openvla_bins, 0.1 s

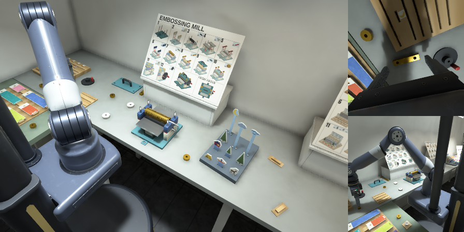R -599 -191 1170, -5 75 66, 64 -49 60, 100. Base. Camera 702, 5 -75 -66

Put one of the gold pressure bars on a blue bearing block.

128 129 129 128 128 128 232 128 128 128
